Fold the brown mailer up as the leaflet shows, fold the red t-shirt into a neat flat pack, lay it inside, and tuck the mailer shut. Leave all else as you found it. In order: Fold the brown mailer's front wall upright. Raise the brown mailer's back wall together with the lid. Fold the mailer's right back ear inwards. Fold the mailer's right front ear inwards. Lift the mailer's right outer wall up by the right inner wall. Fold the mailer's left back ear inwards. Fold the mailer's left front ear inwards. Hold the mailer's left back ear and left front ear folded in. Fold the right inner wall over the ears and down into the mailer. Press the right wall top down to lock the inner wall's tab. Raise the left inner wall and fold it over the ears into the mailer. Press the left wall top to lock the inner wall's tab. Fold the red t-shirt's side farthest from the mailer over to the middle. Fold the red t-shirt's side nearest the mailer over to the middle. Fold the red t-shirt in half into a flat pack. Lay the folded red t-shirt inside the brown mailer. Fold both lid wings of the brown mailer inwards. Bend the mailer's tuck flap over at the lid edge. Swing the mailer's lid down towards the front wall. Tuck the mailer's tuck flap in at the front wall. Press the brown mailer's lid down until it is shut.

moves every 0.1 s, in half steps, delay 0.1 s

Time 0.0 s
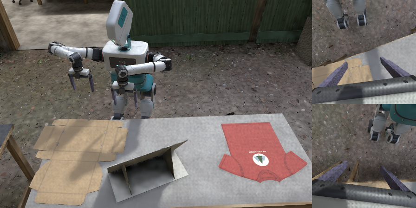C542 R364782602500600500598500481128e312726655 L445778554500600500598500481128e510724588

hold
B500500497
B501500491
B502500482
B503500473
R498500501 L498500501 B504500464
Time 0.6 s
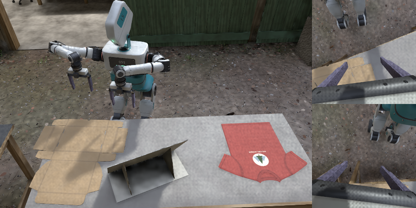C542 R360782605500600500597500476128e311726661 L438778554500600500597500476128e505724584

B505500456
B506500448
L498500501 B507499441
B508499436
R499500503 B508500431
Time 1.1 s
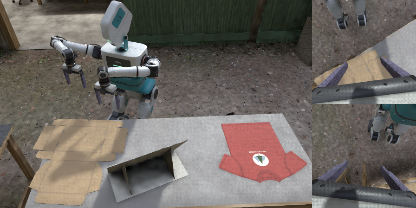C542 R345782620500600500590500457128e308726685 L410778554500600500590500457128e482724570

B508500427
L500500500 B508499423
B509499421
B509499420
B509499421
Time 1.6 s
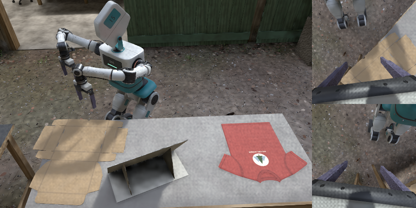C542 R331782644500600500575500434128e311726712 L376778562500600500576500434128e454724559

B509500422
B508500424
B508499427
B508499431
B507500436
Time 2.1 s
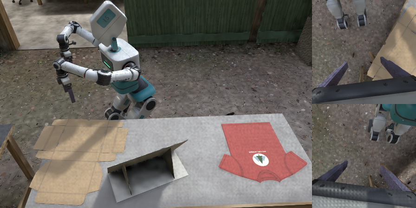C542 R323782676500600500551500414128e328726750 L340778584500600500551500414128e409724557

B506500442
B506500449
B505500457
R499502498 L499500498 B504500465
B503500473
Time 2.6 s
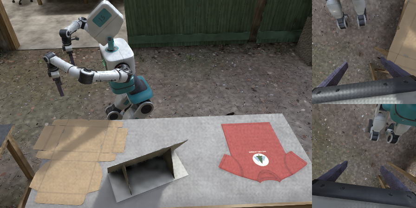C542 R323782694500600500534500406128e342726766 L323778601500600500534500406128e385724562

L501500497 B502500482
R499500498 B501500491
B505500498
B515500501
B529500501
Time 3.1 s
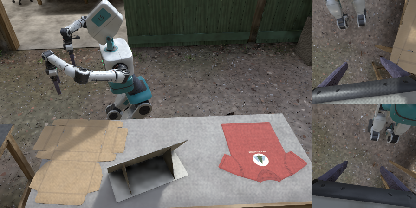C542 R321782697500600500531500405128e342726768 L318778604500600500531500405128e379724562

B541500501
L497502499 B551500501
B557500501
B559500501
B557500501
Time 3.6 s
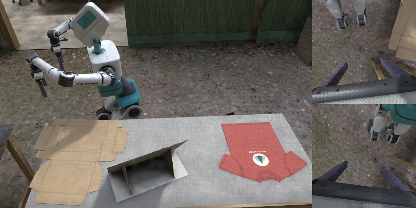C542 R294782688500600500531500405128e315726759 L291778594500600500531500405128e353724553

B552500501
B543500501
B530500501
B516500501
B505500502
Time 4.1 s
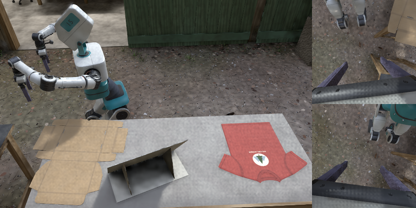C542 R274782681500600500532500405128e295726752 L271779587500600500532500405128e333724547

B500500506
B500500514
B502500523
R499500498 L499500498 B504500531
L501500497 B505500538
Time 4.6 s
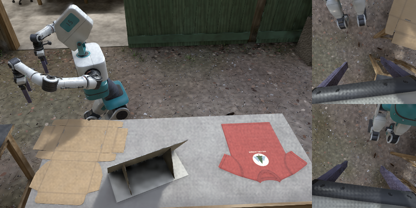C542 R272782673500600500538500407128e287726746 L276778580500600500538500407128e340724543

R499500498 B505500544
B506500551
B507500557
B507500563
B507501567
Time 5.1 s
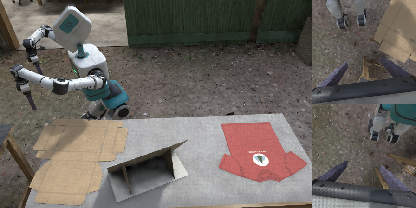C542 R267782652500600500554500416128e272726729 L288778561500600500554500416128e355724537

R502498499 L502500499 B508501571
B509501575
R499500498 B509500578
B508500580
B508501581
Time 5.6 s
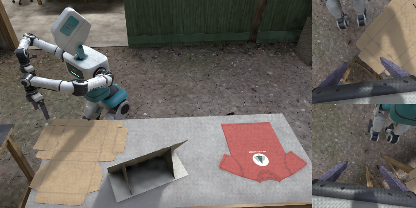C542 R269782614500600500578500437128e248726685 L317778534500600500578500437128e391724533

B509501581
B509501580
B509501579
B509500577
B508500574
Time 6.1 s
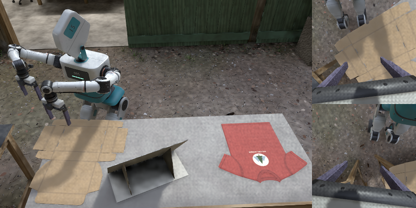C542 R280782582500600500592500461128e240726649 L349778519500600500592500461128e417724537

B507501571
B507501566
B507500561
B506500556
B505500550
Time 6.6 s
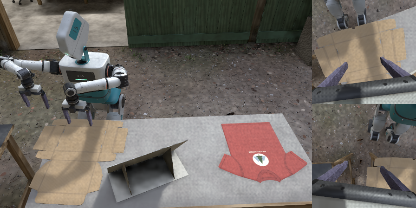C542 R298782557500600500599500486128e243726610 L380778514500600500599500486128e443724549

B505500543
R498500501 B504500535
L497500499 B503500528
R499500503 B502500521
B502500513
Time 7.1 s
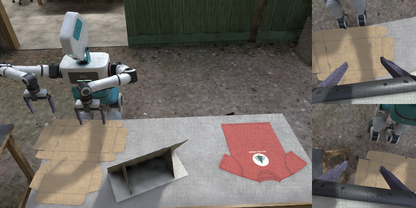C542 R311782545500600500600500501128e249726587 L399778514500600500600500501128e457724560

R498500501 L498500501
hold
hold
hold
hold
R510518518510504492495 L496506501496500501500
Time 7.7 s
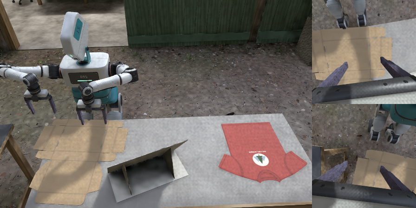C542 R311782545500600500600500501128e249726586 L399778514500600500600500501128e457724561

R520536535521510482491 L492512501494502500500
R523540543525512479500 L491516499492502501500
R523534543523512480486 L492516501492502501500
R525530542523514482500 L494516502492502501500
R525526542526514483496 L492516501492502501500
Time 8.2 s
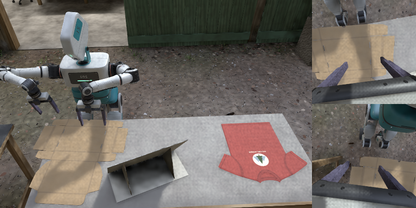C542 R316790553515598516599487492114e246732587 L398781514499600494600501500128e459724561

R522522541526514483500 L491516499492500501500
R522520541524514484495 L492514501492500501500
R522516539524516484500e488518515 L492514501492502501500
R522512539524516484496 L492514501492502501500
R521510537525516485500 L494516500492502501500
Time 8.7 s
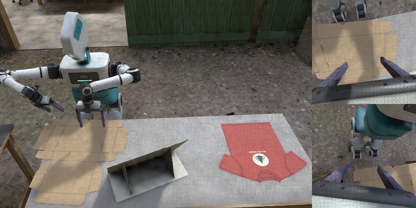C542 R323796566535586536592474471101e242740591 L395786514499599485600501499128e461725562

R518508536525516487495 L494514500491502499500
R520504533525516487500 L492514501492502501500
R518502534525518487495 L490514501492502501500
R517500532525518487500 L492514501492500501500
R516498528526516489496 L492514501492502501500
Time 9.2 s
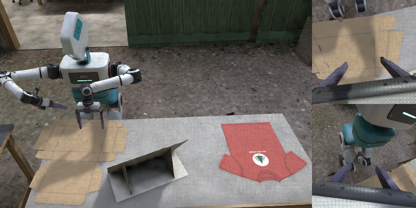C542 R328798576552570548583473450091e238746595 L393790515499597477600501497128e462726562

R517496526526518489500 L493514498492502501500
R516494524526518489495 L492516501492502501500
R514494523527518491500 L490514501492500501500
R513492521525518492496 L492514501492502501500
R513490519525518492500 L492514501491502499500
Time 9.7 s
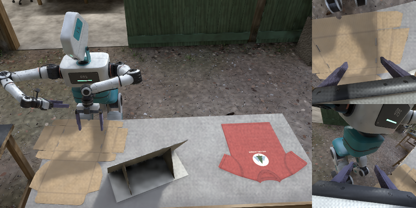C542 R332797582566553553571479433082e236750600 L391794515498595470600501496128e462727561

R512490517527518493495 L492514501492502501500
R509490514527518493500 L492514501492502501500
R508490512525518494496 L494514500492500501500
R508490510525518494500 L492514501492502501500
R509490508528518495495 L492514501492502501500e496496499
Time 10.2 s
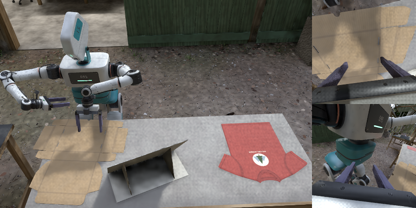C542 R335794586578535552557494418069e234754607 L389798515497593462600501495128e462728561

R508490506528518495500 L491514499492500501500
R506490504526518496495 L492514501491502499500
R503490503527518497500 L492516501491502499500
R504490501527518497496 L492514501492502501500
R502492499527518497500 L495512497
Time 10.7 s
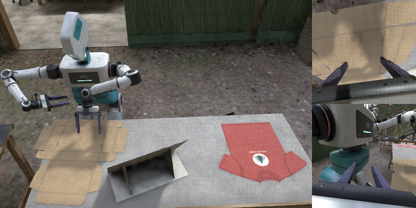C542 R337791588588519544542515410059e233756614 L386802515497589455600500493128e461728560

R502494499527516497500 L497510497498500501500
R502496499516510497500 L499506496
hold
hold
hold
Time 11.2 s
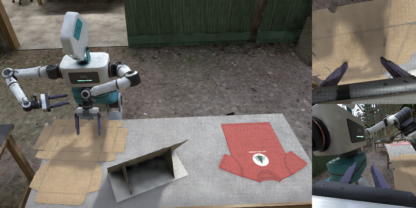C542 R338790588593510536532529410055e232757620 L386804514496588453600500493128e460729560

R499498496513508500495 L499504498
R498496494523516501491 L499508496498500501500
R498496494527518499500 L496510495
R498498494527518499486 L496510495
R497500492529516499500 L498512494
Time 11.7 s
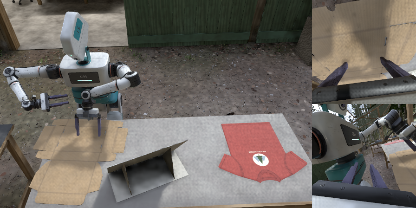C542 R337789587597504525521547414041e232758627 L385806513496588452600500493128e460730559

R497500491527516499496e503506533 L498510494497500499500
R494502489528518501500e503508541 L498510494
R492502490528518501495 L498510494498500501500
R493504492528516501500 L498510494
R492506490528516501495 L498508494498500501500
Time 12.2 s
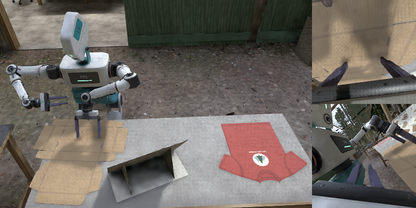C542 R336789584600500510507569428032e233759636 L385809511496587451600500493128e459732558

R492508488528516501500 L499506496
R490510491528516501496 L500502500
R490510491528518501500
R489512491528518503495
R486514490528516503500
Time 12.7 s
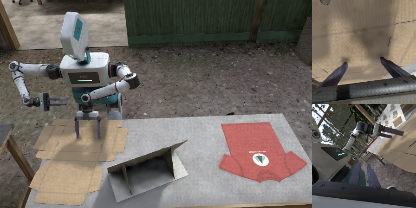C542 R333792581600501493496586449018e235757645 L384809511496587450600500493128e458732558

R486516490528516503496
R487516492528516503500e510492530
R487518494528516503496e511492532
R485520494527516504500
R484520495527514506497
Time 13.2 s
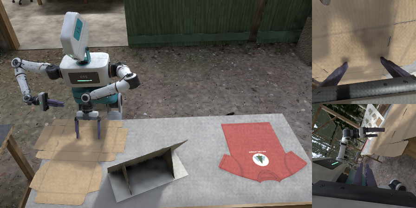C542 R329797579597508479487596475010e238754653 L384809511496587450600500493128e459732558

R484522497529514505500
R482524497529516505495
R483524499529516505500
R485524499527514504500
R501528491515508499500
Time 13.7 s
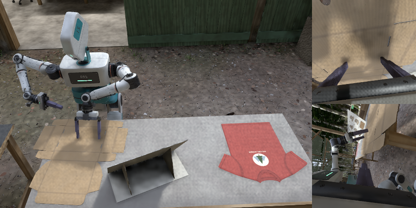C542 R325803578593519469481598502000e240749657 L384809511496587450600500493128e459732558

R520530485503504495500
R528530482498500494500
R528528482496500495500
R528528482496500495500e480524435
R528530482498500494500e483518423
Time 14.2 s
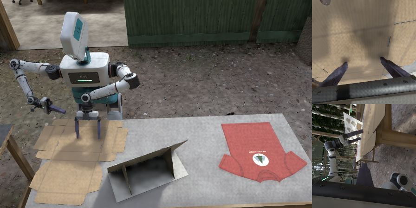C542 R331811574593515467486599505000e236754648 L384809511496587450600500493128e458732558

R528532482498500494500e485518418
R528530482497500492500e490518415
R526528483497500492500
R524528484
R515518489499502498500
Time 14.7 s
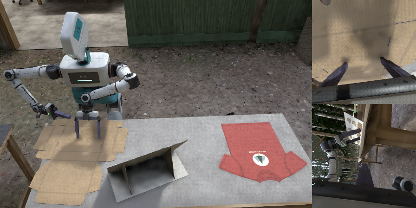C542 R339820569594508468493600503000e233760620 L384809511496587450600500493128e458732558

R505506496
hold
hold
L500504500
L500506500
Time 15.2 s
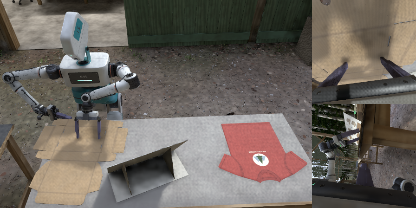C542 R340820568594507467494600503000e233760617 L384810511496587450600500493128e458732558

L500508500
L500508500
L500508500
L500506500
L500506500
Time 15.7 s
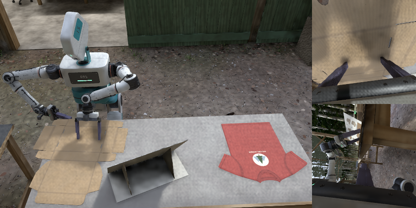C542 R340820568594507467493600503000e233760617 L384812511496587450600500492128e458733557

L500508500
hold
hold
R504500488
R509498478e504506486 L500506500
R511496475e502506487
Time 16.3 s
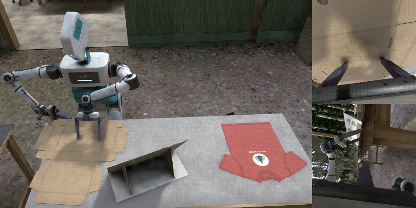C542 R340820567594507467493600502000e233761615 L384812511496586450600500492128e458733557

R509498476e504508486
R508498474
R509496476
R506486487
R502478499
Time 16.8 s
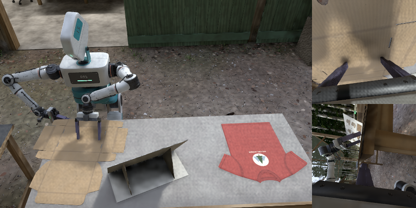C542 R343819561594507467494600503000e234762612 L384812511496586450600500492128e458733557

R499476504501498502500
R499478503502498506500
R500478500502498506500
R501476497502498506500
R501476496502498506500
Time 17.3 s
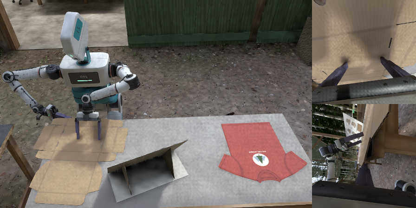C542 R343813561594511469489599504000e232759620 L384811511496586450600500492128e458733557

R500478494502498506500
R501478491502496506500
R502480487502498506500
R503480484499498504500
R503480482499498504500 L501516504
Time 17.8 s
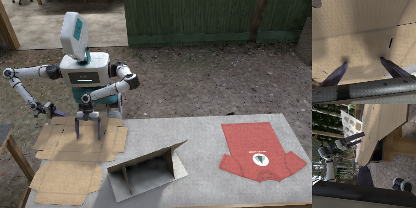C542 R342809559594518471483598506000e232758624 L384810511496586449600500493128e459733557

R502482480502498506500
R502484480502498506500
R502484480502498506500
R501484478502500506500
R502486476500500506500
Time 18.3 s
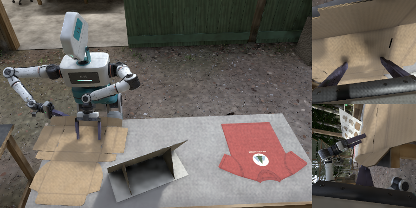C542 R342804556594523473478597507000e232758624 L385811510496586448600500493128e459733557

R502488476500500506500
R501488477502502506500
R500488475502502506500
R502490474502502506500
R501490472502502506500
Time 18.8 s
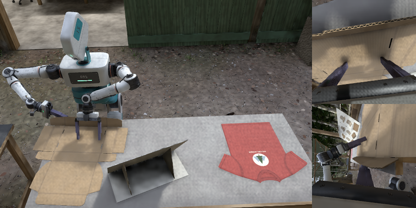C542 R342801550592530474471595508000e232757621 L385811510496586449600500493128e459733557

R501492472499500504500
R500494475499500503500
R501496477501502502500
R501496478501502502500
R501496483
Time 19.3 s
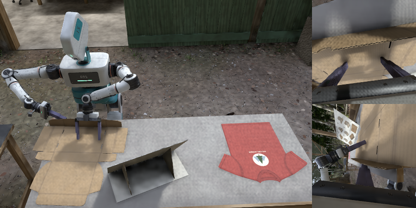C542 R341800545590535474467594510000e233757617 L385811510496586449600501494128e459733557

R501498485
hold
R502500493
hold
hold
R501500504
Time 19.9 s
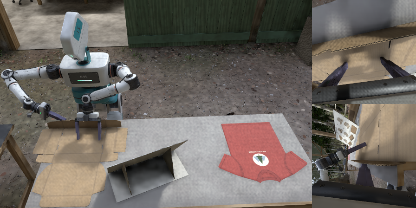C542 R341800543590535474467594510000e233757615 L385811510496586449600500493128e459733557

R503500514
R503502520499500496500
R502506525497500492500 L499508504
R503510527497500491500
R503514528497502491500
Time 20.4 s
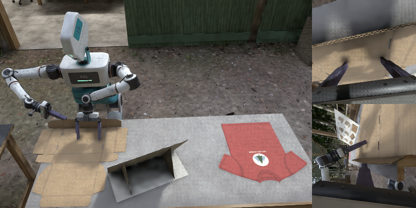C542 R342800548591532474469595509000e232757619 L385812511496586449600500493128e458733557

R503514527497500491500
R501514523497500492500
R500510513
R501504504499500498500
hold
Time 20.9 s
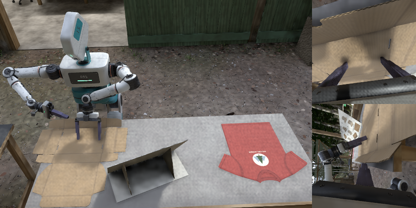C542 R342803554593525472476597507000e232757623 L385812511496586449600500493128e458733557

R500500500
R501502502
R508514506499504498500
R517524507499510496500 L499508503
R527524506501510497500 L499510503
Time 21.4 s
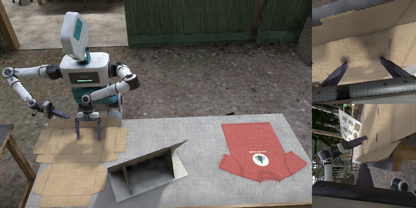C542 R343805554593524471477597507000e232758622 L385812511496586449600500493128e458733557

R534518501503508501500
R537514496501506504500 L499512503
R537512496502504506500
R523508499
hold
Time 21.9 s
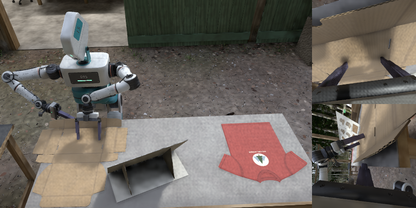C542 R353810555590526465476597510000e233761613 L385812511496586449600500493128e458733557

hold
hold
hold
hold
Re500508506 Le499502498
hold
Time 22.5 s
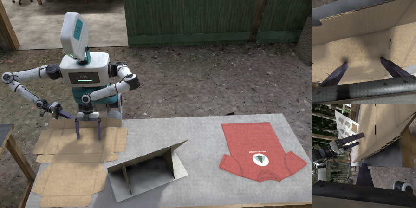C542 R353810555590526465476597509000e233761613 L385812511496586449600500493128e458733557

R500502500
Re500506506
hold
hold
Re502504506
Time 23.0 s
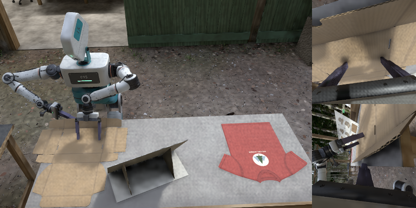C542 R353810555590526465476597510000e233763614 L385812511496586449600500493128e458734557

hold
Re501508508
hold
Re501512510
hold
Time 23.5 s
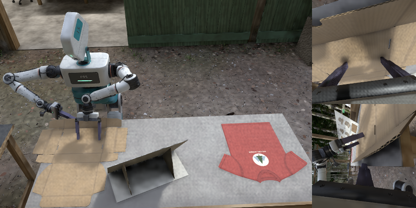C542 R353810555590526465476597509000e233765616 L385812511496586449600500493128e458733557

hold
R502492493501502504500
R500484487502502506500
R499482485503502508500
R499484485504502507500
